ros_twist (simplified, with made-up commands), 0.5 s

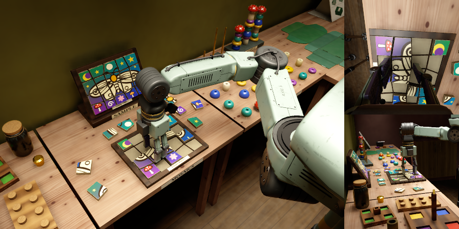R 588 75 737, 0 0 -100, 100 -1 0, 54. Base. Camera 151 433 1418, 52 -51 -69, -68 -73 3

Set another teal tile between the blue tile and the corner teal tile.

twist: {linear: {x: 0.112, y: -0.101, z: 0.009}, angular: {x: 0.00, y: 0.00, z: -1.15}}
gripper: {position: 0.051}
cmd_vel: {linear: {x: 0.000, y: 0.000}, angular: {z: 0.000}}
